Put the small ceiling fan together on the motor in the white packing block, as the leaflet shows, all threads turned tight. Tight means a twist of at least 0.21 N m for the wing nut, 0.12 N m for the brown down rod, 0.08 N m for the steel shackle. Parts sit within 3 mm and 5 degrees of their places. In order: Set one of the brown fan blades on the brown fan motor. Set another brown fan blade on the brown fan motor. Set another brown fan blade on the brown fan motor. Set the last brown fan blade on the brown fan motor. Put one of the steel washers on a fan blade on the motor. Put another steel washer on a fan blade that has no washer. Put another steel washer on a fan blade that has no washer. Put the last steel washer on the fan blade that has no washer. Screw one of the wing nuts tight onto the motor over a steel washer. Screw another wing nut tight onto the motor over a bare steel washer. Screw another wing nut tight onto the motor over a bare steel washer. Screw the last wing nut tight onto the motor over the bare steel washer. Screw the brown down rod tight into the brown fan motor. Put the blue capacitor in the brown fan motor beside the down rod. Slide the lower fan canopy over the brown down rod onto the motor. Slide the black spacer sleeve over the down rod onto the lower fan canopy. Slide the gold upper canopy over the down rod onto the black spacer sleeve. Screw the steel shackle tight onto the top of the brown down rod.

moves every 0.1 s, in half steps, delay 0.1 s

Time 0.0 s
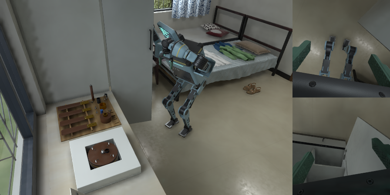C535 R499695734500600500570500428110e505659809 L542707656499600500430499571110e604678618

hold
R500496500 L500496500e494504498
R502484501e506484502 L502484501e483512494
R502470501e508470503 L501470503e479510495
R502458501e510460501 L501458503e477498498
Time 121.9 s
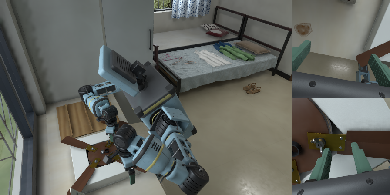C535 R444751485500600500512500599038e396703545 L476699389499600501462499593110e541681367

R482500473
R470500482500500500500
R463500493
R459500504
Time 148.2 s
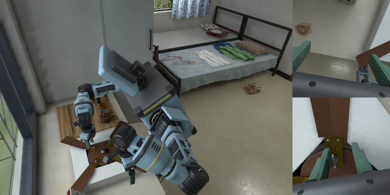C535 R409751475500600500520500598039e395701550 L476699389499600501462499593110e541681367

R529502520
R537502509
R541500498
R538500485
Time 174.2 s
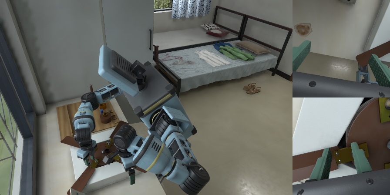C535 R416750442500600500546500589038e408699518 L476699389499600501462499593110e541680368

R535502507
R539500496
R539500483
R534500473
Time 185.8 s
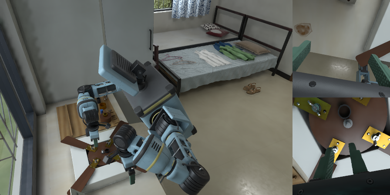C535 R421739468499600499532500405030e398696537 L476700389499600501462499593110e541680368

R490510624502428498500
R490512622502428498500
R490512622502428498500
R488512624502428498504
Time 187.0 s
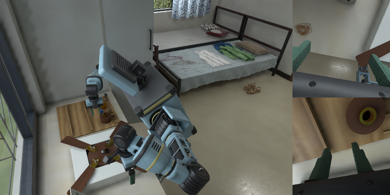C535 R407746545500600499593500536039e413696619 L476699389499600501462499593110e541680368

R489518616500438500500
R506522612500440500500
R526526601500442500500
R536526584500450500500
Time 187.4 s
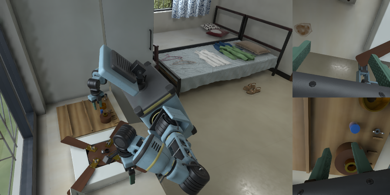C535 R406751570500600500567500574039e435691638 L476699389499600501462499593110e541680368

R534522561500462500500
R523514538500476500500e548490515
R512506516500488500500
hold
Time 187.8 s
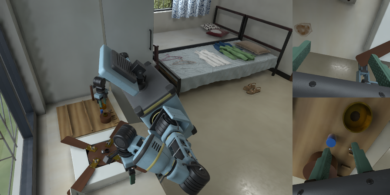C535 R412755582500600500547500588039e453685645 L476699389499600501462499593110e541680368

hold
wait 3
R498502500
hold
hold
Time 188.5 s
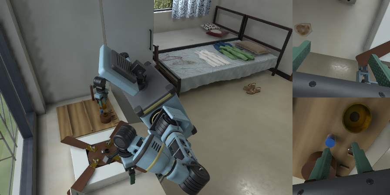C535 R412755582500600500546500589039e453686646 L476699389499600501462499593110e541680368

hold
B494501501
B483504502
B473507503
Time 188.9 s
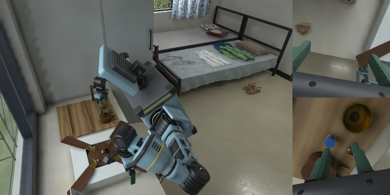C535 R413755582501600500546500589039e454686646 L477700389500600501462499592110e542680368

B472507503
B483504502
hold
hold
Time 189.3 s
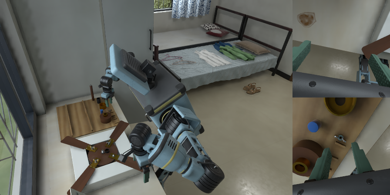C535 R424754583500600500546500589039e463686647 L490699391499600501461499592110e554680370

hold
hold
hold
hold
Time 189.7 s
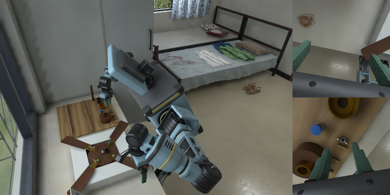C535 R422755583500600500546500589039e463686647 L488699390499600501461499592110e553680369

hold
R500532500
R502556502500498500500
R502542502
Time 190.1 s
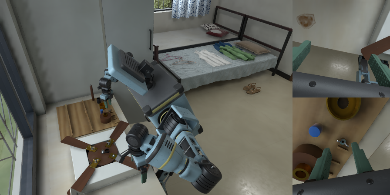C535 R422759583500600500546500589039e462686646 L488699390499600501461499592110e553680369

R500514500
hold
hold
R502506500
R502514500500498500496
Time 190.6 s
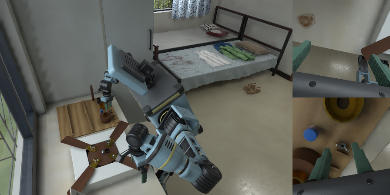C535 R422763583500600500545500589039e461686646 L488699390499600501461499592110e554680369

R502524500
R502530500500498502500
R502528500
R502522500
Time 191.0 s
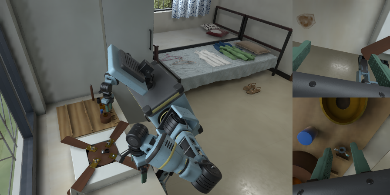C535 R423768583500600500543500590035e460687646 L488699390499600501461499592110e554680369

R500516500
R500508500
hold
R500500500
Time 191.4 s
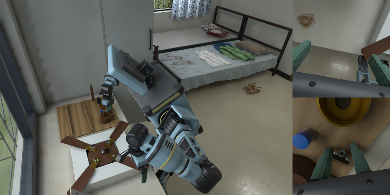C535 R423771583499600500543500590035e458687645 L488699390499600501461499592110e554680369

R500500500500500500472
hold
hold
hold
hold
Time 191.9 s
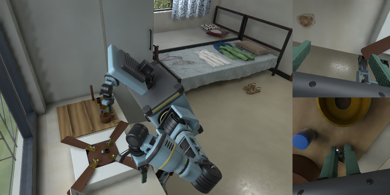C535 R423771583499600500543500590013e458687645 L488699390499600501461499592110e554680369

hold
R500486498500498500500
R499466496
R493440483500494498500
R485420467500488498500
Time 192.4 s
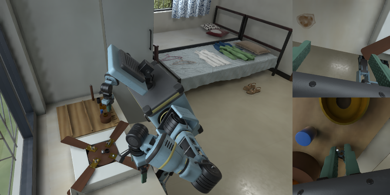C535 R423768583499600500543500590013e459687646 L488699390499600501461499592110e553680369

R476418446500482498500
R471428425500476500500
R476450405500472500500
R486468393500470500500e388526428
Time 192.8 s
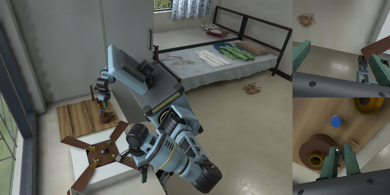C535 R418751572500600500531500595014e449689641 L488699390499600501461499592110e554680369

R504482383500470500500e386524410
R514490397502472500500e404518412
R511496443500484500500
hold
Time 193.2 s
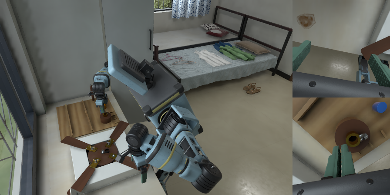C535 R418746548501600501509499600003e426695624 L488699390499600501461499592110e554680369

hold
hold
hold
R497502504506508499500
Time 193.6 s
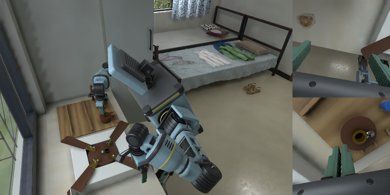C535 R419746546500600500507500600003e425695622 L488699391499600501461499592110e553680369

R494504511512516498504
R491506519523528497500
R490508525529538494503
R488510526534544491500
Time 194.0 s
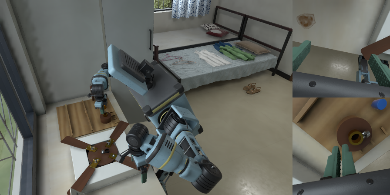C535 R418747548503600509519490598005e422695619 L488699391499600501461499592110e554680369

R488510528536548487500
R491510529535548483500e479488468
R492508527533548481504e481468477
R492506525532548479500e483466477
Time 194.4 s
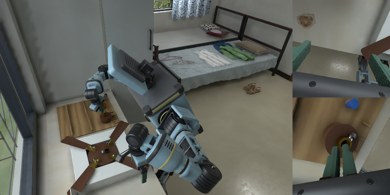C535 R415749554520593531548463579007e417696613 L488699390499600501461499592110e554680369

R492506523528548474500e485470477
R493506519524546473500e489478482
R495506517520542475500e494490489
R496504512515532480500e495500491
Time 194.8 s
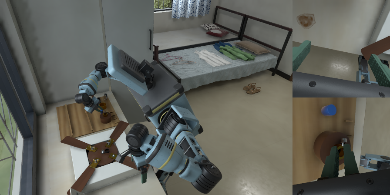C535 R414751559549579537562438548011e414689608 L488699390499600501461499592110e553680369

R497502508508520487500
hold
R500500502502502498500
hold
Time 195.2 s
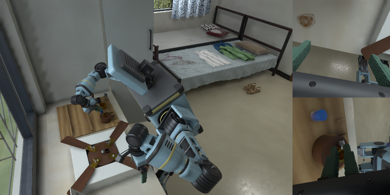C535 R413751561563570533562428533011e414690607 L488699390499600501461499592110e554680369

R500500500500500500500
hold
R504504501
R508508503
R511512506
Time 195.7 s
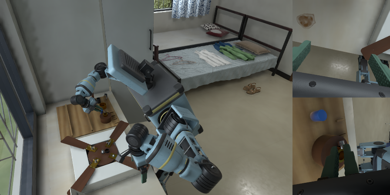C535 R413751561564570533562428532011e414690607 L488699390499600501461499592110e554680369

R513516508498500502500
R513516508
R511514506
R509512505
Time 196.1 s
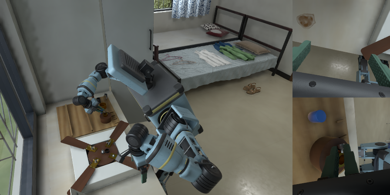C535 R416755563563570533562429533011e415691609 L488699390499600501461499592110e554680369

R507510505
R506506503
R504504501
hold
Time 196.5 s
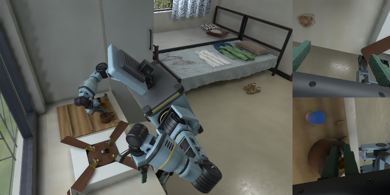C535 R418757564563570533562429533011e416692611 L488699390499600501461499592110e554680369

hold
R500500500500500500489
hold
hold
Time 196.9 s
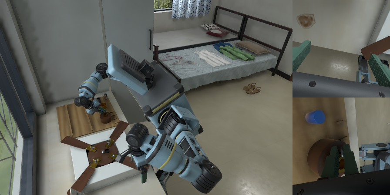C535 R418757564563570533562429533004e416692611 L488699390499600501461499592110e554680369

hold
hold
hold
R500492500
R500484500
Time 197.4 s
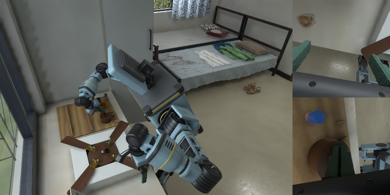C535 R418757564563570533562429533002e416692611 L488699390499600501461499592110e554680369

R494474499496500501500
R487470494491502503500
R471474479478506509500
R451484462463508515500e510486516
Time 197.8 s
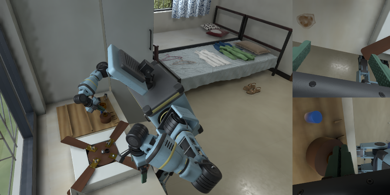C535 R417752563562572530563431535002e417690612 L488699390499600501461499592110e554680369

R437498448451512517500e508492511
R429506438445514518500
R425518438442514519500
R428530440443514517500
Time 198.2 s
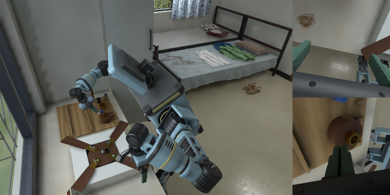C535 R404750553554584498574454549002e418689615 L488699390499600501461499592110e554679370

R428534440443514517500
R430536443445514516500
R441538450451514513500e499528496
R453538460462510510500
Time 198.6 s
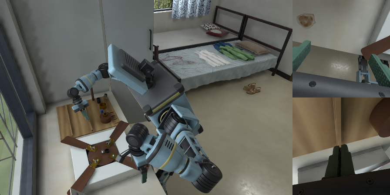C535 R388757540541581458583486554002e419696615 L488699390499600501461499592110e554679370

R471538475477506507500
R488536488490504502500
R497526495
R500516500
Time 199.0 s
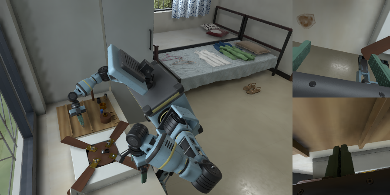C535 R381765535534573441586500550002e418701613 L488699390499600501461499592110e554680370

R500510500500500500500
hold
hold
hold
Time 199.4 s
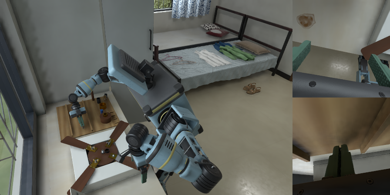C535 R381767535534573441586500550002e418702613 L488699390499600501461499592110e554680370

hold
R500504500
R500506500
R500506500
R500506500
R500506500
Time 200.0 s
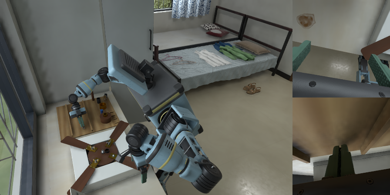C535 R381768535534573441586500550002e418702612 L488699390499600501461499592110e554680369

R500506500
R500506500
R500500500
hold
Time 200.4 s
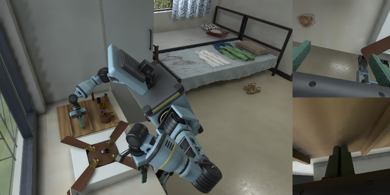C535 R380769535534573441586500550002e418703612 L488699390499600501461499592110e554680369

hold
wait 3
R502500500500500500523
hold
hold
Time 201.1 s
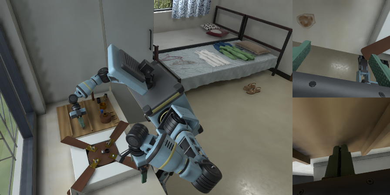C535 R381769535534573441586500550005e418703612 L488699390499600501461499592110e554680369

hold
hold
hold
R500490500
R500478500506500503500
